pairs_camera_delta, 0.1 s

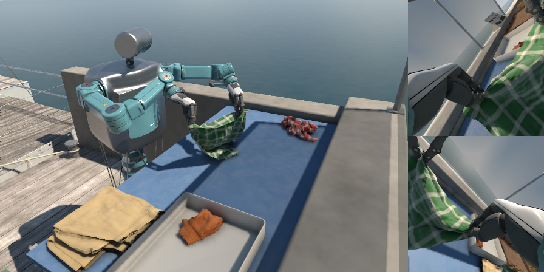R -53 -55 1230, 18 97 16, 68 -1 -73, 0, tips 15 40 124, 22 51 126, 3 47 124. L 157 -110 1325, 17 97 16, -29 -11 95, 0, tips 14 -37 124, 22 -49 125, 5 -49 125. Base. Camera 752, -3 -89 -46

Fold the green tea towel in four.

R: position x=+8 y=-19 z=-18 rotation rx=-2.1 ry=+0.7 rz=-1.2 thumb thumb_x=+5 thumb_y=+35 thumb_z=-19 index index_x=-4 index_y=-27 index_z=-14 middle middle_x=+2 middle_y=-9 middle_z=-5 | L: position x=+6 y=-20 z=-16 rotation rx=-2.8 ry=+0.2 rz=-1.4 thumb thumb_x=+5 thumb_y=-36 thumb_z=-19 index index_x=-4 index_y=+25 index_z=-14 middle middle_x=+0 middle_y=+11 middle_z=-7 | base forward=+0 left=+0 turn_left=+0.0
